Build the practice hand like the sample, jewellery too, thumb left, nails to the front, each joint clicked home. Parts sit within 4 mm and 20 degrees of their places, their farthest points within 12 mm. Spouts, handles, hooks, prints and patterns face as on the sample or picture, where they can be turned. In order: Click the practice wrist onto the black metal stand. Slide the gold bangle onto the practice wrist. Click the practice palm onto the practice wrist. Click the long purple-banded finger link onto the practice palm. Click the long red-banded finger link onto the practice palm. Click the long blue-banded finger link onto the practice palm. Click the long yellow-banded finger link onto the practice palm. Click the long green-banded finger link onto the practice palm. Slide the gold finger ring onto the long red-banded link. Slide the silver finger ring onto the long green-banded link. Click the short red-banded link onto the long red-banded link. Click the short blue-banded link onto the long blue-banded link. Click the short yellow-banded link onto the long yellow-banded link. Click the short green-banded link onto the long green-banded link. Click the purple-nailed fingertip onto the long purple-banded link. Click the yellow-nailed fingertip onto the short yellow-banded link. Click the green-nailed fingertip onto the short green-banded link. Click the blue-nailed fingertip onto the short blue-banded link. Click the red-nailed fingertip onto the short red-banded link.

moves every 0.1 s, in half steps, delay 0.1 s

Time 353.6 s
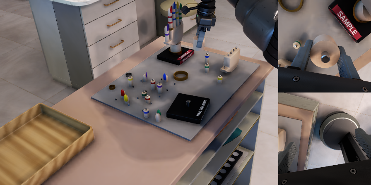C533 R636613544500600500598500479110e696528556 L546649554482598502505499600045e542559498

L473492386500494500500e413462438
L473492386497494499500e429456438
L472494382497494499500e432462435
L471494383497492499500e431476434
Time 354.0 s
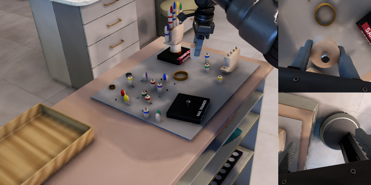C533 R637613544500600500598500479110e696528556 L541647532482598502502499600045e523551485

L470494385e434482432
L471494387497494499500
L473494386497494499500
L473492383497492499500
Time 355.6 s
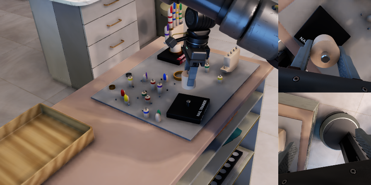C533 R637613544500600500598500479110e696528556 L527644478483598499491500600045e496545450

L497550499
L499534498
L502522499
L502510499
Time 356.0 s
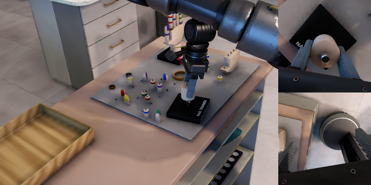C533 R636613544500600500598500479110e696528556 L527655478483599498491500600045e495554454

hold
hold
L500506500
L500510500
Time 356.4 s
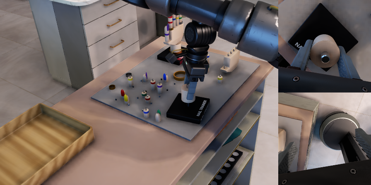C533 R637613544500600500598500479110e696528556 L527656478483599499491500600045e495556454

L500514500
L500514500
L500516500
L500518500
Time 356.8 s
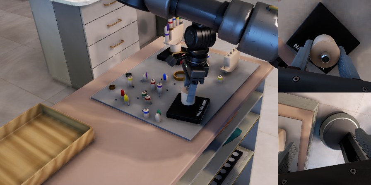C533 R637613544500600500598500479110e696528556 L527659478483599498491500600045e494558455

L500518500
L500518500
L500512500
hold
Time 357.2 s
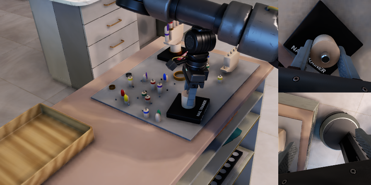C533 R637613544500600500598500479110e696528556 L527663478483599498491500600045e494561456

hold
hold
L496510500
L494518501
L492524502e500516504
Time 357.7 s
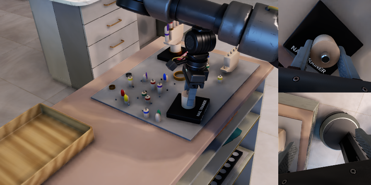C533 R637613544500600500598500479110e696528556 L527663478483599498491500600045e494562456

L489532502e498520504
hold
L489532502
hold
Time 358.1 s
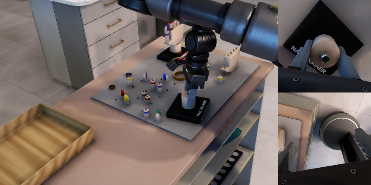C533 R638613544499600500598501479110e696528557 L527663478483598499491500600045e494562456

hold
L494518501
L497506499
L497500499
L500498500
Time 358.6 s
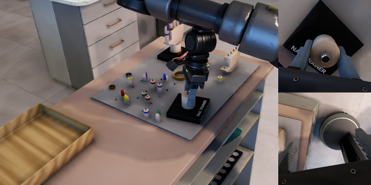C533 R637613544500600500598500479110e696528556 L527663478483598499491500600045e494561456

hold
L500496500
hold
hold
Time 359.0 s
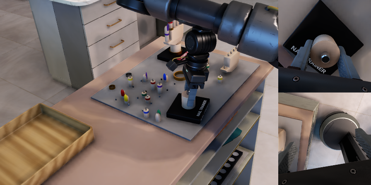C533 R637613544500600500598500479110e696528556 L527663478483598499491500600045e494561457

L500498500500500500510
hold
hold
hold
hold
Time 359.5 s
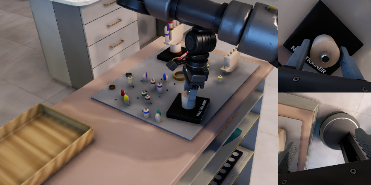C533 R637613544500600500598500479110e696528556 L527663478483598499491500600055e494561457

hold
L500492500
L500478500
L500452500
L502424499
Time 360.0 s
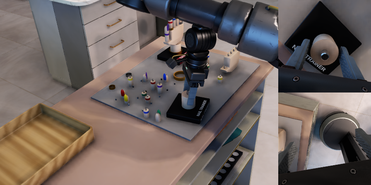C533 R637613544500600500598500479110e696528556 L527660478483598499491500600055e494559456

L501420513502500499516e509430472
L502440538500500496500
L500476572500500493500
L499508600499500491500
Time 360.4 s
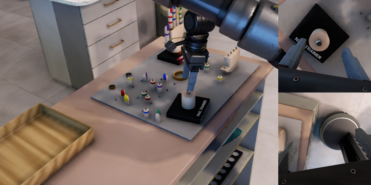C533 R637613544500600500598500479110e696528556 L527647482484599499491500600071e496548452

L497528613501500490500
L497536618501500490500
L499536617501500490500e531534565
L499538617502500492500e538534568
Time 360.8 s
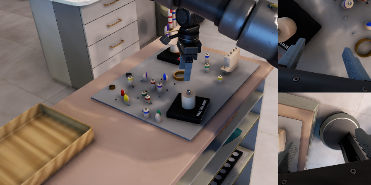C533 R637613544500600500598500479110e696528556 L527652504491600499491500600071e499553461

L499536617504500491500e538538566
L499536614504500491500e542538564
L498530596502500492500e540536556
L498522568501500495500e533524541
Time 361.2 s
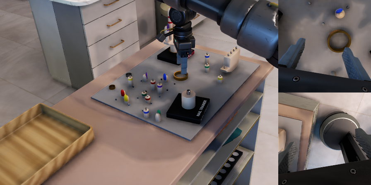C533 R637613544500600500598500479110e696528556 L527658527498600500491500600071e507560474

L499512538e517516520
hold
hold
hold
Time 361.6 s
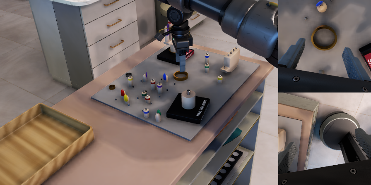C533 R637613544500600500598500479110e696528556 L527660534500600500491500600071e512564480

hold
L500512500
L500524500
L500544500
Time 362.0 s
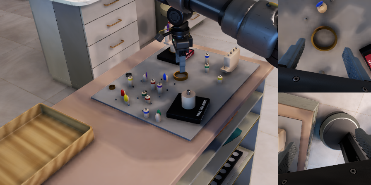C533 R637613544500600500598500479110e696528556 L526662534499600500491500600071e512564480

L499554498
L499550498
L499536498
L500518500
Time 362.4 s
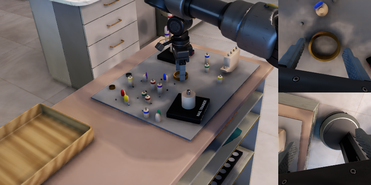C533 R637613544500600500598500479110e696528556 L526671533499600500491500600071e512571482

hold
hold
L500500500500500500460
L500500500500500500460
L500500500500500500460
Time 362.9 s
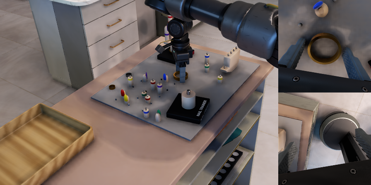C533 R637613544500600500598500479110e696528556 L526673533499600500491500600071e512572482

L500498500500500500460
L500498500500500500490
L500498500500500500490
L502500499500500500490
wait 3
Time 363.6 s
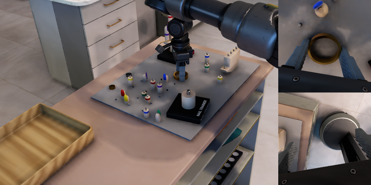C533 R637613544500600500598500479110e696528556 L527673533499600500491500600056e512572482

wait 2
L500486500
L499472498
L499444491500498500500
L501426474500494500500e484442472
L501424446500492500500
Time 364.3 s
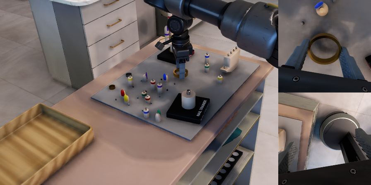C533 R637613544500600500598500479110e696528556 L526668533499600500491500600056e511569481

L502438420500492500500
L502454401499492498500
L502466392499492498500
L501474391499492498500
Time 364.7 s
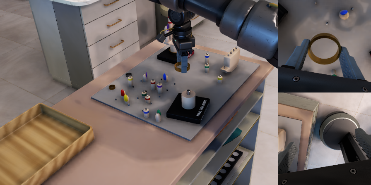C533 R637613544500600500598500479110e696528556 L527655519499600501485499599056e503559469

L502476392499492498500e459476422
L504476391497492499500
L504476391498490501500
L503482394498492501500
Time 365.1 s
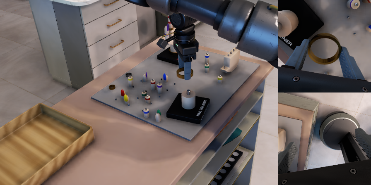C533 R637613544500600500598500479110e696528557 L527650498500600501480499598056e495554453

L501490407499492498500
L500504433
L500512461497496499500
L502512483498498501500
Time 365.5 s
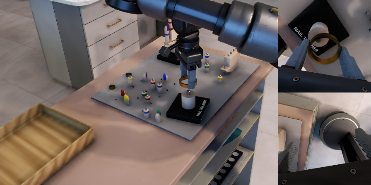C533 R637613544500600500598500479110e696528557 L527648480500600501475499597056e489554439

hold
hold
hold
hold
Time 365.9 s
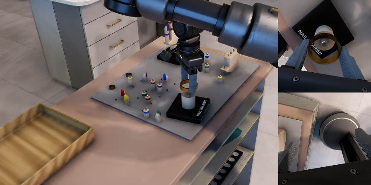C533 R637613544500600500598500479110e696528557 L528649478499600500474500597056e488555439

L500516500
L500532500
L500536500
L500526500
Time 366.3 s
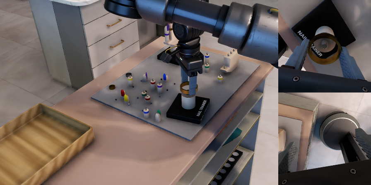C533 R637613544500600500598500479110e696528557 L528652478500600500474500597056e488557440

L499516498e500506504
L499512498
L500508500
hold
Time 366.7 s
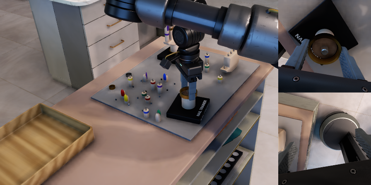C533 R637613544500600500598500479110e696528556 L527656478500600500474500597056e488559441

hold
hold
hold
L502522499
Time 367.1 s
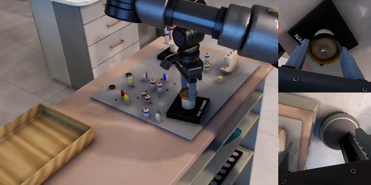C533 R637613544500600500598500479110e696528556 L527657478500600500474500597056e488560441

L500542500
L500550500
L498542501
L500530500
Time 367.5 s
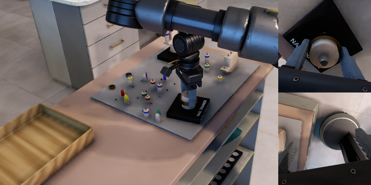C533 R637613544500600500598500479110e696528556 L527664478500600500474500597056e487565443

L502520499
hold
hold
L500502500
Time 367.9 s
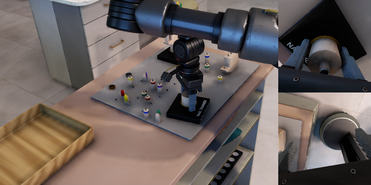C533 R637613544500600500598500479110e696528556 L527668478500600500474500597056e487568444

hold
hold
L500502500500500500510
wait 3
L500492500
L499480498
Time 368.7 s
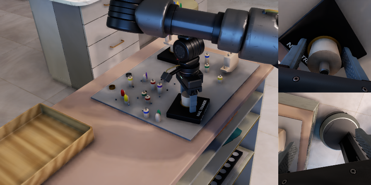C533 R637613544500600500598500479110e696528556 L527668478500600500474500597066e487569444

L500454500
L500424500e505440481
L502400503500498500476e509424476
L505392504500494500500e515418475
